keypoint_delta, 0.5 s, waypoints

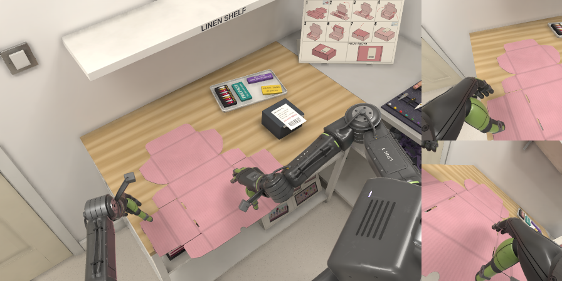R 55 1010 618, -6 99 11, -56 -12 82, 96, tips 15 -12 123, 21 104 125, 4 107 125, -13 107 122, -28 104 102. L -264 964 534, 53 84 6, 59 -32 -74, 68, tips 15 -4 125, 21 -87 125, 4 -89 126, -12 -89 122, -27 -91 109. Base. Camera 1846, -4 77 64, 100 6 0

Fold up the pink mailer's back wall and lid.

R513553458457514565467448549t500500500i500502500m500500500r500500500l500500500 L450544544556392609567411572t500492499i500506500m500506499r500505500l500505500 B500500500
